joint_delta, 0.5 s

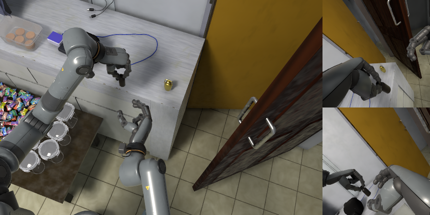R joints 68 21 -62 88 -144 21 -63, 503 303 1036, -18 96 -21, 98 18 0, 42, tips 17 18 124, 26 76 124, 6 75 124, -13 40 67. L joints 22 42 24 114 48 -106 4, 531 440 1036, 2 -4 -100, -100 7 -2, 0, tips 16 -35 123, 24 -57 124, 6 -45 64, -14 -43 57. Torso joints 598. Camera 393 -96 1904, 22 37 -90, 90 -43 4

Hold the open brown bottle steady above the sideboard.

R545432483390511470498501t500500500i500500500m500500500r500500500 L470582487563639517571501t503490497i499510496m500500500r500500500
